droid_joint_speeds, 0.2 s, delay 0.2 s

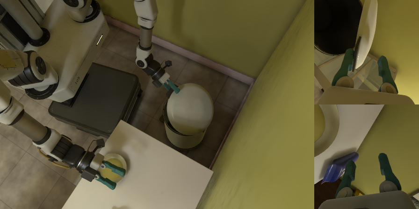R joints 60 24 20 134 -42 -46 -127, 458 -391 744, 92 -11 -37, 34 69 64, 51. L joints 9 70 20 116 -6 -55 -114, 486 53 509, 77 -27 -58, 54 -19 82, 52. Torso joints 407. Camera 658 -389 1497, -20 33 -92, 93 35 -8

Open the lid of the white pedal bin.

[-0.32, -0.05, 0.04, 0.02, 1.13, 0.13, -0.14, 0.37, 0.04, -0.29, 0.19, -0.48, 0.05, 0.86, -0.06, 0.28, -0.003]
